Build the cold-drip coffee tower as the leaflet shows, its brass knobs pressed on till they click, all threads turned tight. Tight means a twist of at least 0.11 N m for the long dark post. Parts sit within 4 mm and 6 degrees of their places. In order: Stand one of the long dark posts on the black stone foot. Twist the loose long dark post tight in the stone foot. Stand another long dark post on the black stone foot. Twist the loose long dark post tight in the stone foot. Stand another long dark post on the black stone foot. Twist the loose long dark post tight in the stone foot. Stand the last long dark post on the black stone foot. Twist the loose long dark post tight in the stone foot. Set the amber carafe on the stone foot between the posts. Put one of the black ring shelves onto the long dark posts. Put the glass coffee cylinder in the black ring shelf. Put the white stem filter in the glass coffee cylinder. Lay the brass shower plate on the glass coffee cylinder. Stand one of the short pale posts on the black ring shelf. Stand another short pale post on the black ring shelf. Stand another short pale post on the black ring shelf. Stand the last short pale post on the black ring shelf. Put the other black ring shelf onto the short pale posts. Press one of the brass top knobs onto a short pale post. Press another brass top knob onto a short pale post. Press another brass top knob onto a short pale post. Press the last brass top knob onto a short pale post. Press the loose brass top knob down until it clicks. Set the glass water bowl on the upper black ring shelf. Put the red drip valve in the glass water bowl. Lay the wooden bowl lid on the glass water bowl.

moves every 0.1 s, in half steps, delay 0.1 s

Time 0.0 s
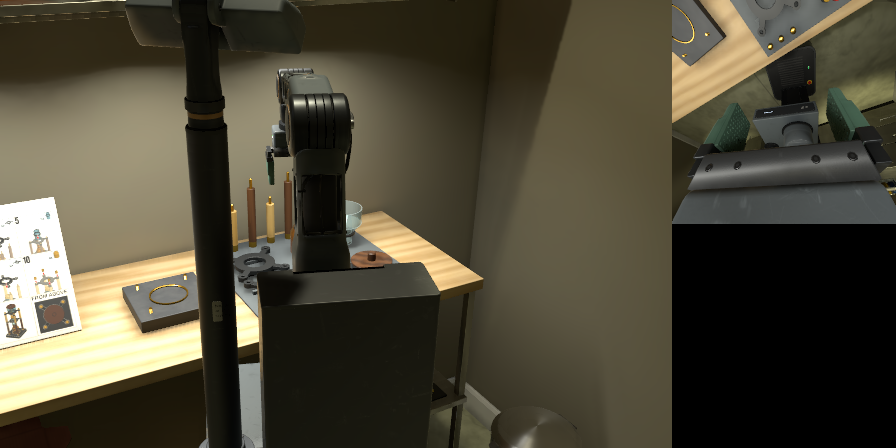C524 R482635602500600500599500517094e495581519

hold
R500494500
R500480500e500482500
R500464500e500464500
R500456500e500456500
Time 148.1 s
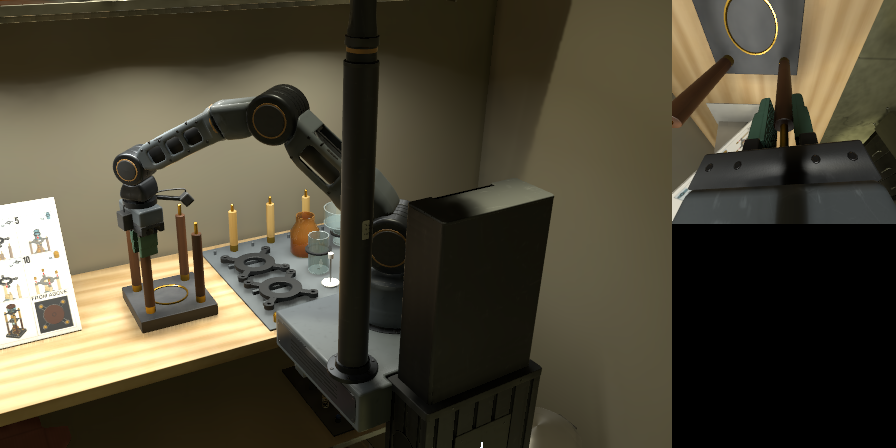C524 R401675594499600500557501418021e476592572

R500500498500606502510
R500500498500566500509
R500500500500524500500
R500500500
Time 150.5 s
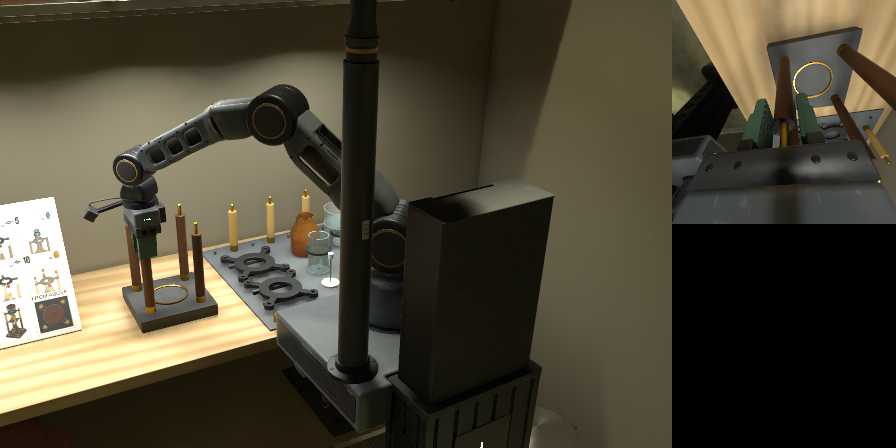C524 R401675594499600500432500574030e476592572

R502498500500384500500
R500500500500384500500
R500500500500386500500
R500500500500386500500
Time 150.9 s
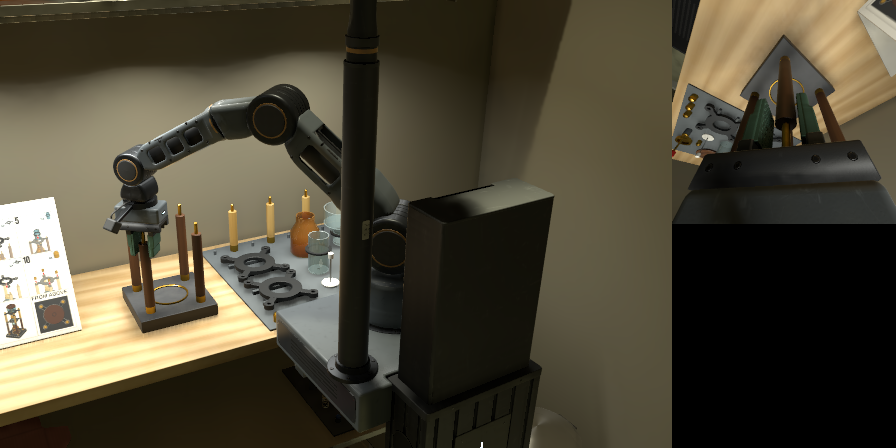C524 R401675594499600500400499494030e476592572

R500500500500384500500
R500500500500384500500
R500500500500392500484
R500500500500434500500
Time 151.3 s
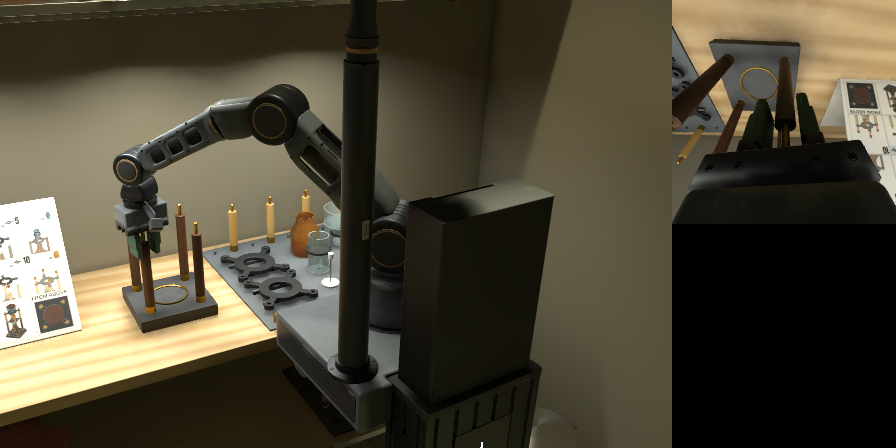C524 R401675594499600500440500420030e476592572

hold
hold
hold
hold
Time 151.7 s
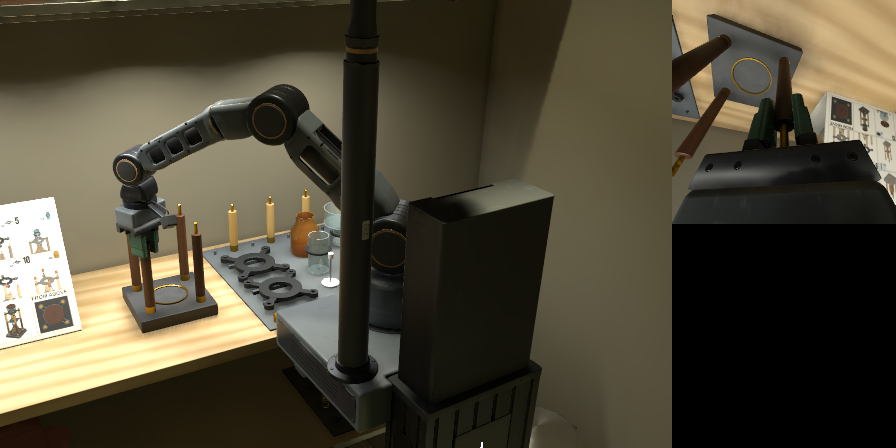C524 R401675594499600500447500415021e476592572

hold
R502500500500548500504
R502500500500598500500
R502500502500614500500
R502500502500616500500
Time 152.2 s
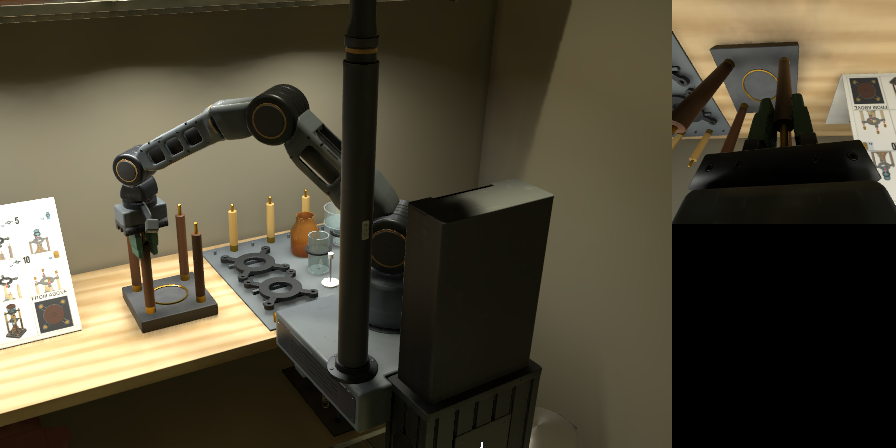C524 R401675594499600500409499458021e476592572

R502500502500616500500
R502500502500616500500
R504500503500616500500
R504500503500616500500
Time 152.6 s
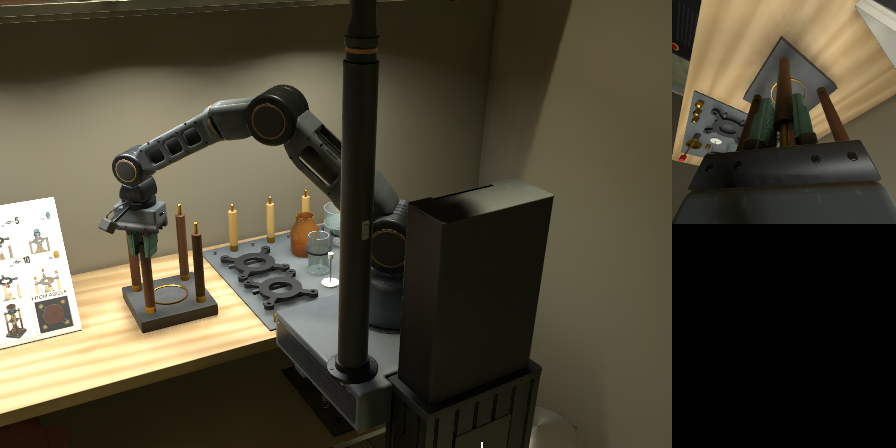C524 R400675594499600500410499544021e476592572

R504500501500616500500
R506500501500616500500
R506500501500616500500
R506500501500616500500
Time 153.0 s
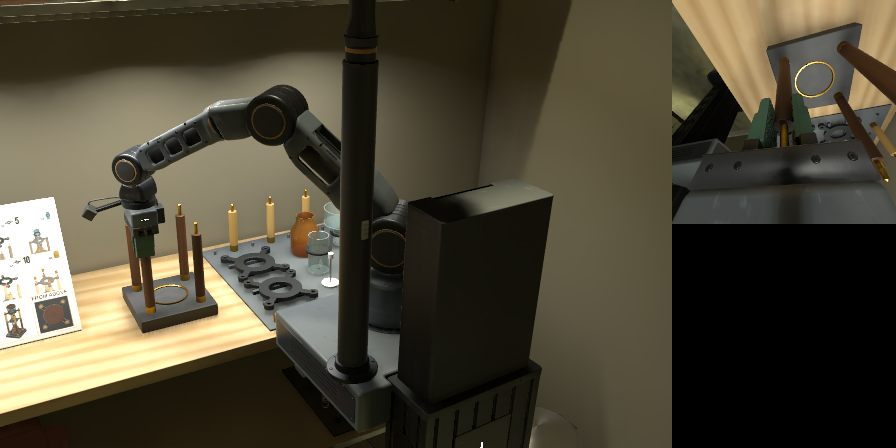C524 R400675594499600500477500597021e476592572

R506500501500616500500
R506500499500616500500
R506500499500616500500
R506500499500616500500
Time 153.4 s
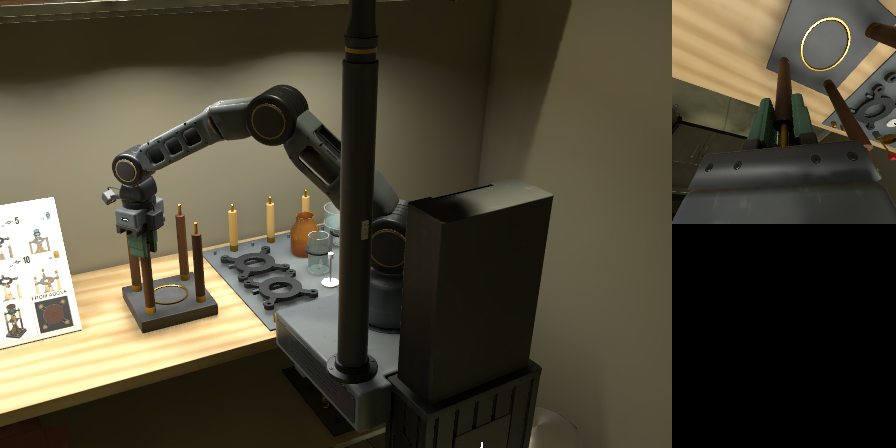C524 R400675594499600500552500585021e476592572

R506500499500616500500
R507500497500616500500
R505500497500614500500
R505500497500614500500
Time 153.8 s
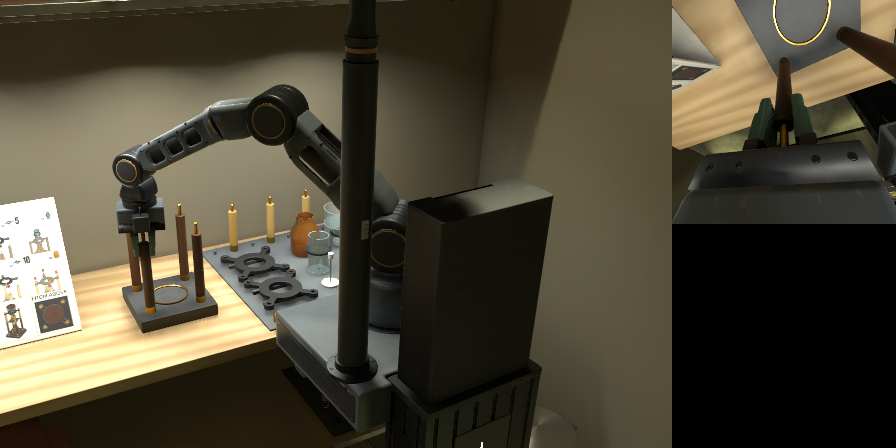C524 R400675594499600500600501503021e476592572

R505500497500616500500
R503500496500616500500
R502500498500616500500
R502500498500616502500
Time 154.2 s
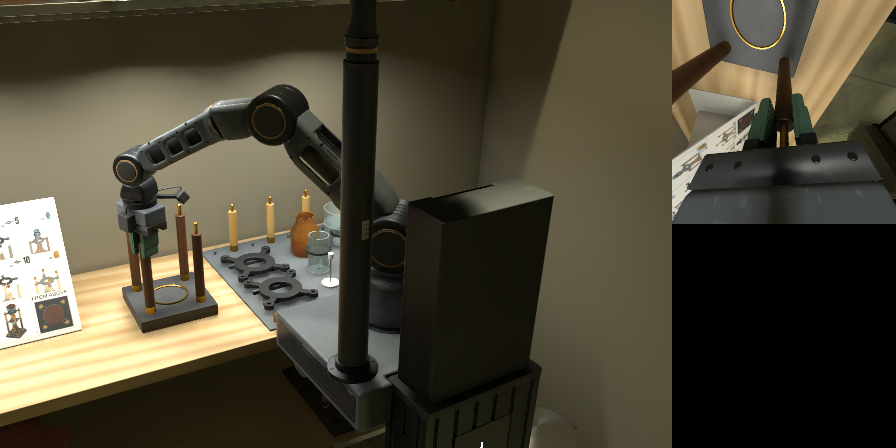C524 R401675594500600500565500424021e476592572

R500500498500616502500
R500500498500608500510
R500500498500566500509
R500500500500522500500
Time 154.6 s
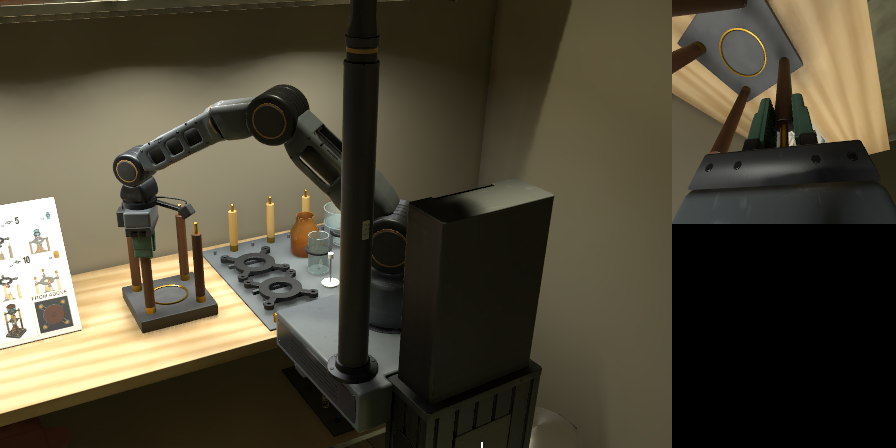C524 R401675594499600500499500400021e476592572

hold
hold
hold
R500500500500492500500
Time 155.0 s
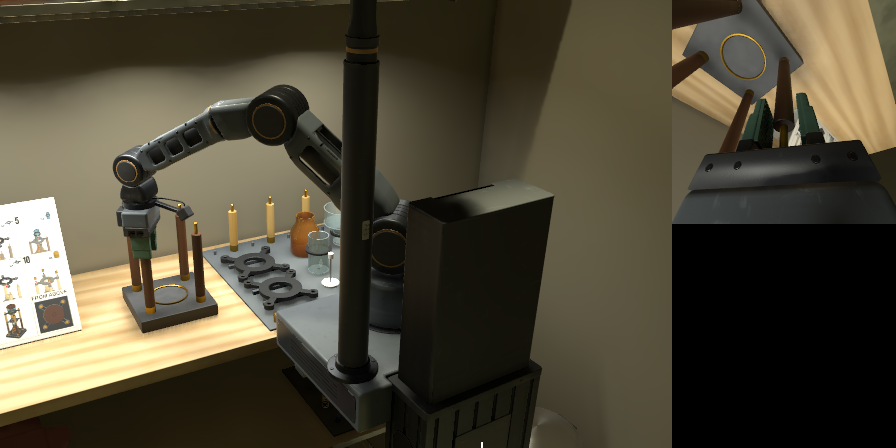C524 R401676594500600500497500400030e476592572

R500500500500450500500
R500498500500406500500
R502498500500388500500
R502500500500386500500
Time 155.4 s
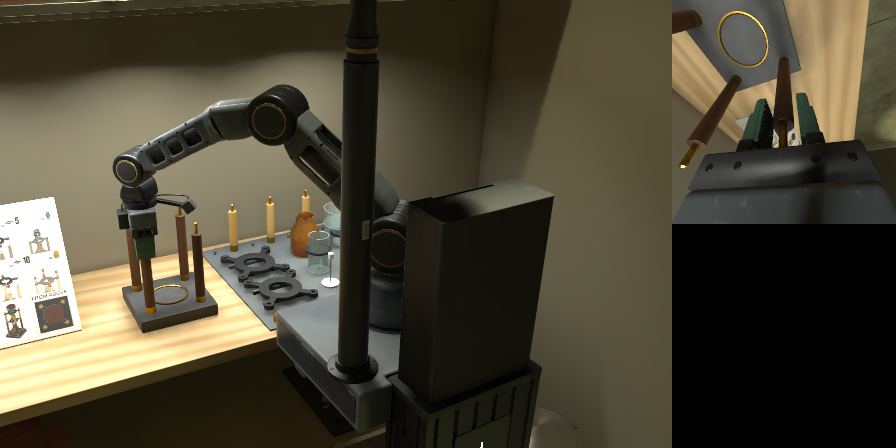C524 R401675594500600500544500410030e476592572

R500500500500386500500
R500500500500384500500
R500500500500384500500
R500500500500384500500
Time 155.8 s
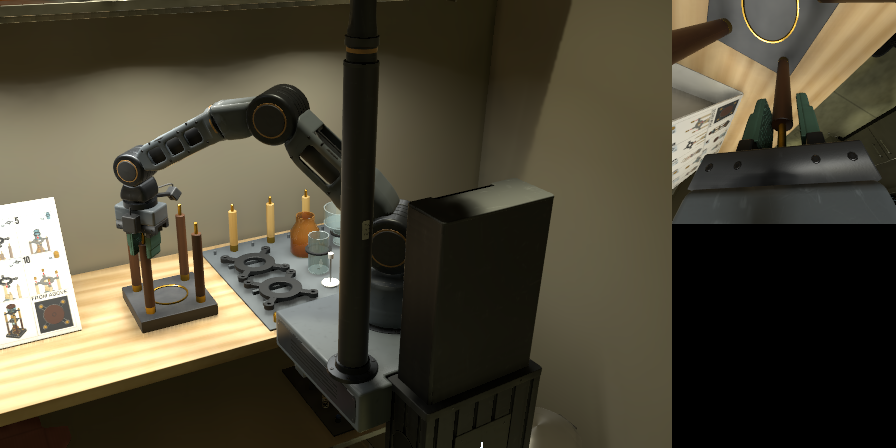C524 R401675594499600500599501488030e476592572

R500500500500384500500
R500500500500386500500
R500500500500386500500
R500500500500384498500
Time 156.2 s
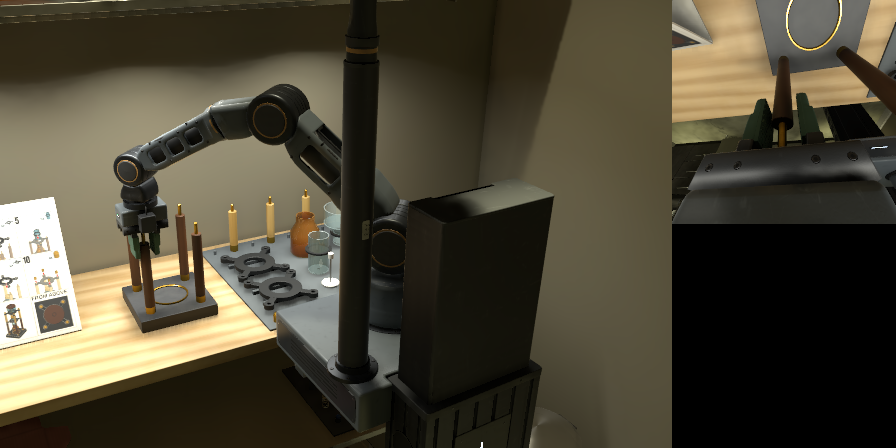C524 R401675594499600500572501569030e476592572

R500500500500384498500
R500500500500386500500
R502500500500386500500
R502500500500384500500
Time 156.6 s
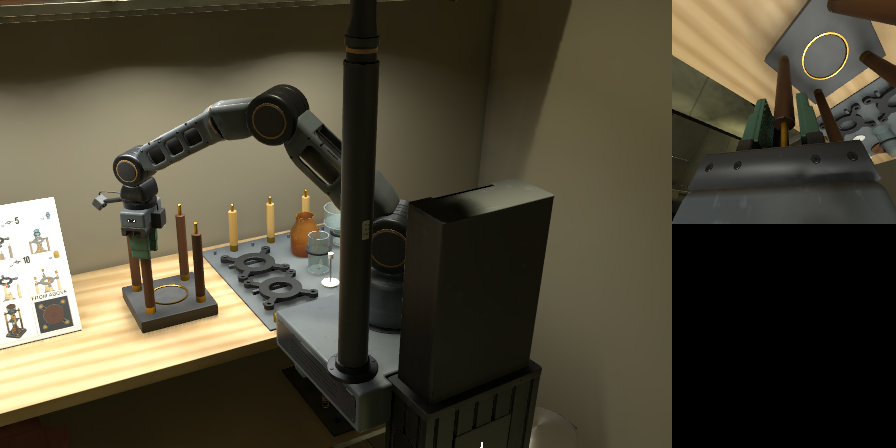C524 R401675594499600500492500600030e476592572

R500500500500384500500
R500500500500384500500
R500500500500384500500
R500500500500386500500
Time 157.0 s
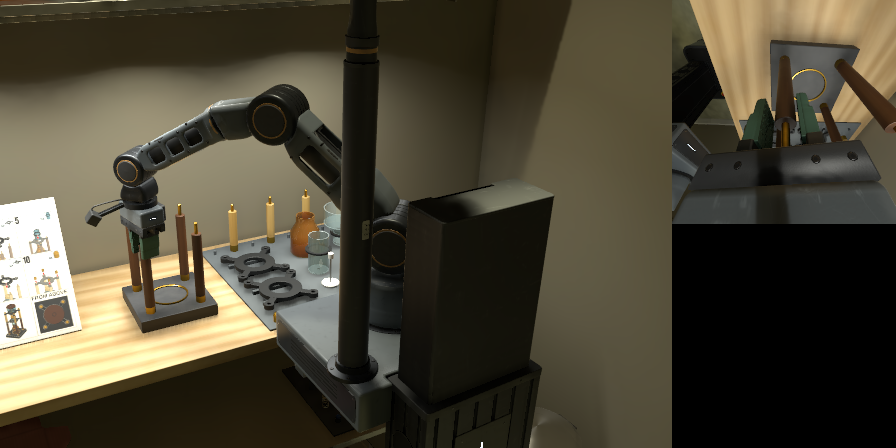C524 R401676594499600500418500557030e476592572

R500500500500386500500
R500500500500384500500
R500498500500384500500
R500498500500386500500
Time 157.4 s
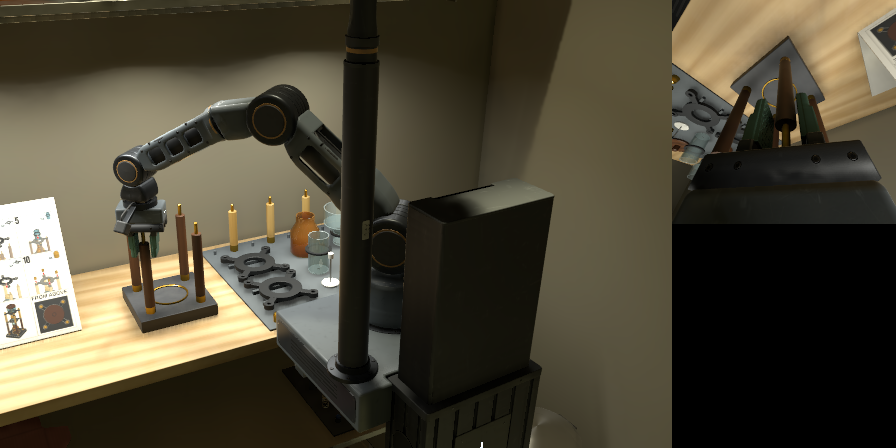C524 R401676594500600500402500483030e476592572

R500500500500386500500
R500500502500392500484
R500500502500434500500
R500500500500478502500
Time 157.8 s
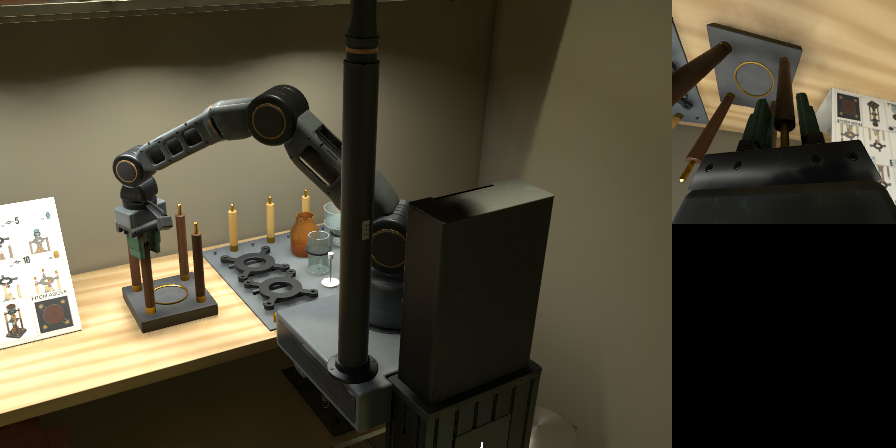C524 R401675594500600500446500416029e476592572

hold
hold
hold
hold
R502500500500550500504
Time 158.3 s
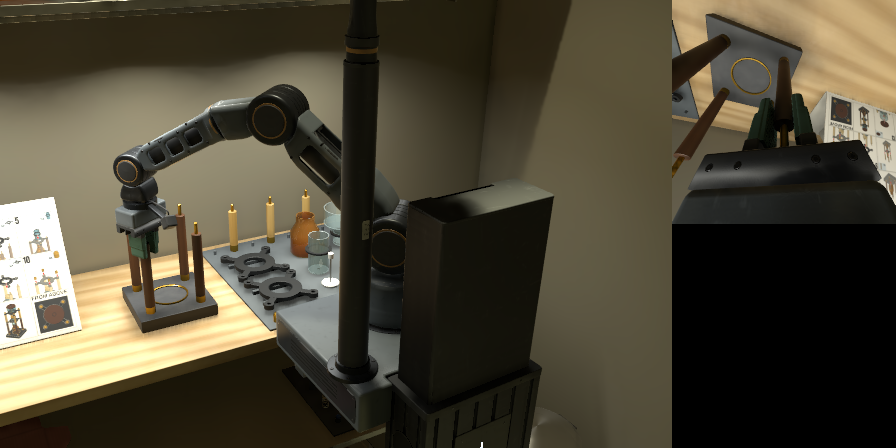C524 R401676594499600500448499415021e476592572

R502500500500600500500
R502500500500614500500
R502500500500614500500
R502500500500616500500
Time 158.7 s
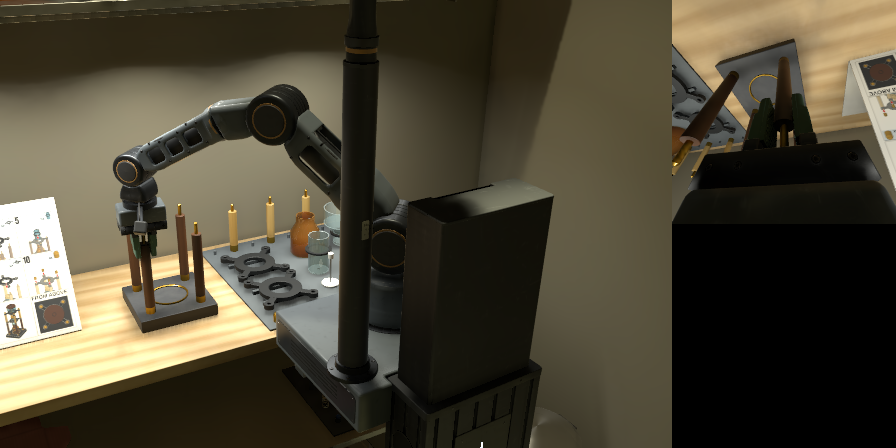C524 R400676594499600500402499479021e476592572

R504500501500616500500
R504500501500616500500
R504500501500616500500
R504500501500616500500
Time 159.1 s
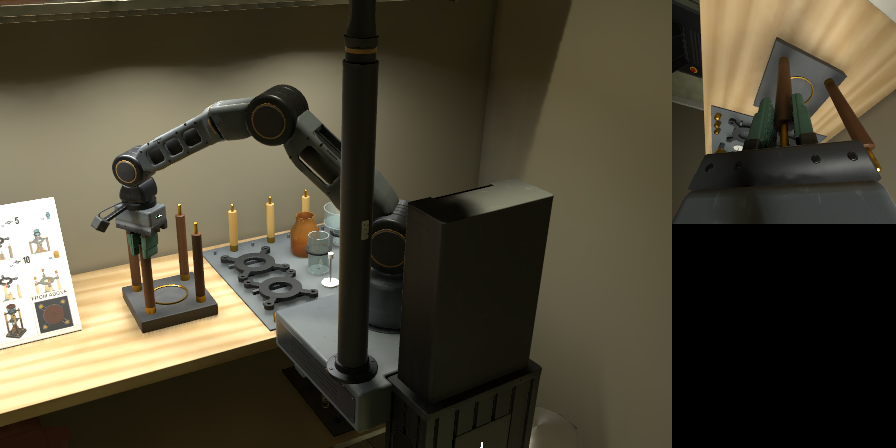C524 R400676594499600500422499563021e476592572

R504500501500616500500
R506500501500616500500
R506500501500616500500
R506500501500616500500
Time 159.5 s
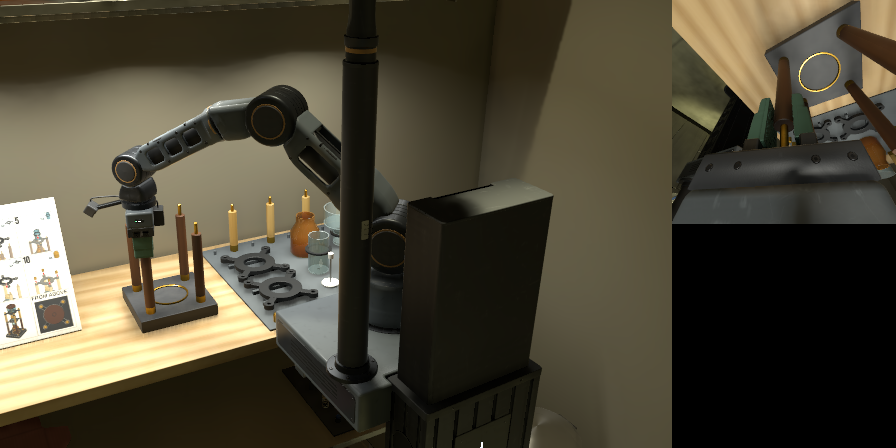C524 R400676594499600500500500600021e475592572

R506500499500616500500
R506500499500616500500
R506500499500616500500
R504500499500616500500
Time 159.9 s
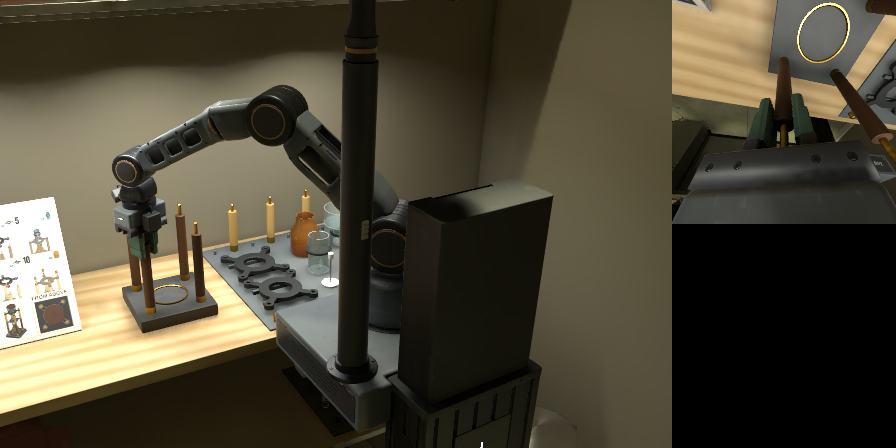C524 R400676594499600500577500563021e476592572

R504500499500614500500
R504500499500614500500
R504500499500616500500
R504500499500616500500
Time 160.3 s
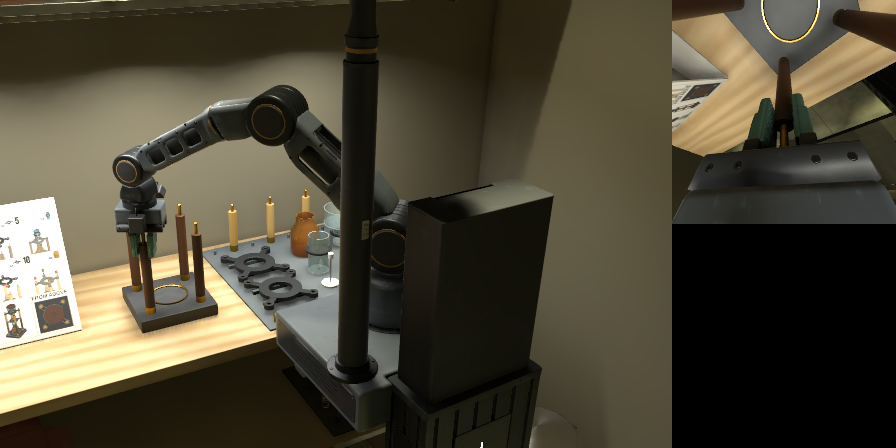C524 R400676594499600500598501481021e476592572

R502500498500616500500
R502500498500616500500
R502500498500616500500
R502500498500616500500
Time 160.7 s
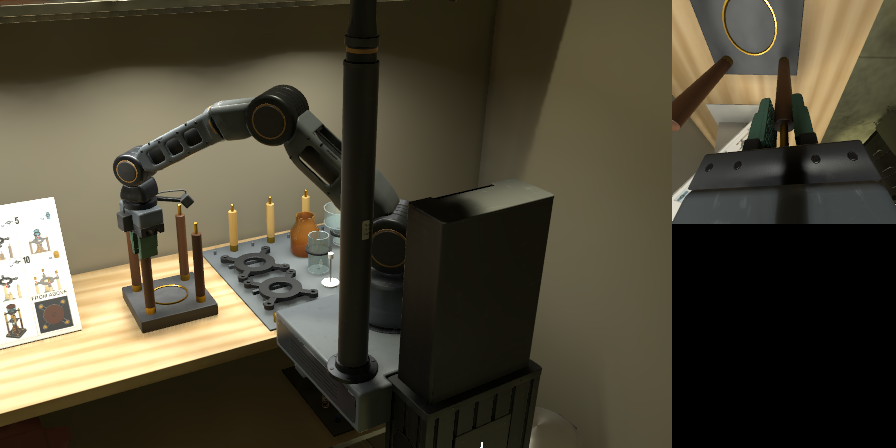C524 R401676594499600500547500412021e476592572

R502500498500608500510
R502500498500566500509
R502498500500522500500
R500498500
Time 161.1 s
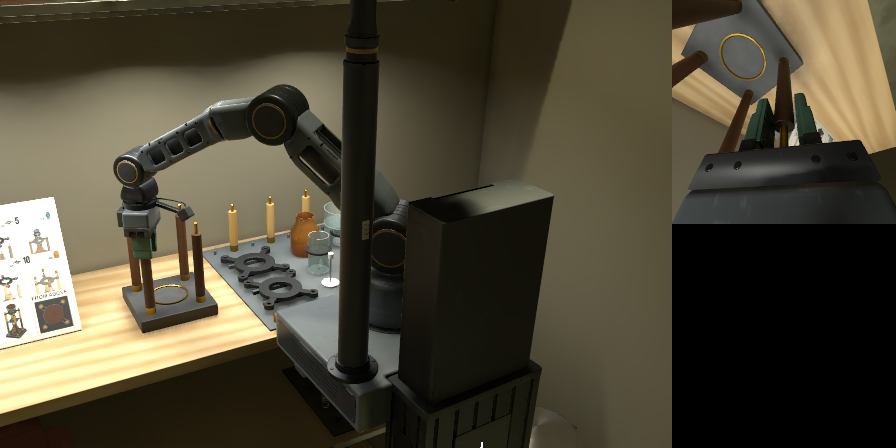C524 R401676594499600500497500400030e476592572

R500500500500492500500
R500500500500450500500
R500500500500406500500
R500500500500388500500
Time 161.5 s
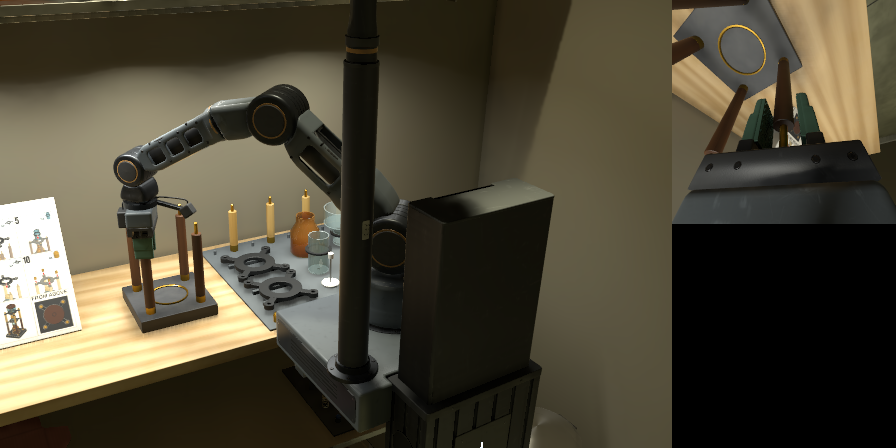C524 R401676594499600500523500403030e476592572

R500500500500386500500
R500500500500384500500
R500500500500384500500
R500500500500384500500
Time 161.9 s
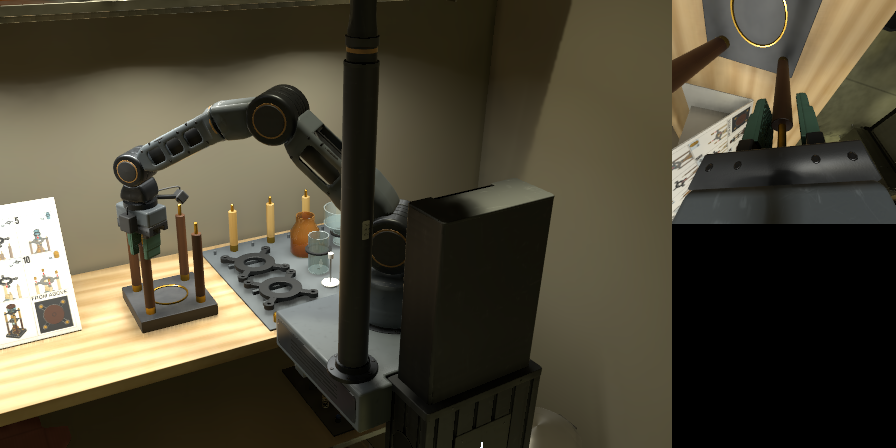C524 R401676594499600500594500466030e476592572

R500500500500384500500
R500500500500386500500
R500500500500386500500
R500500500500384500500
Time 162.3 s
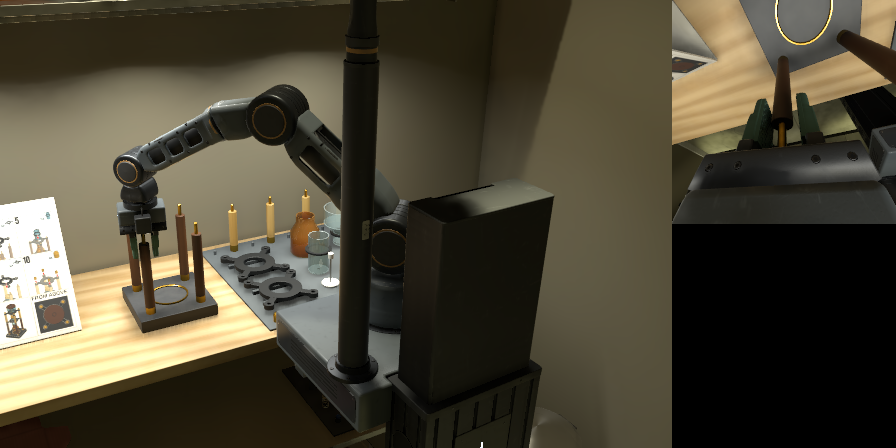C524 R401676594499600500586501551030e476592572

R500500500500384500500
R500500500500386500500
R500500502500386500500
R502500502500384500500
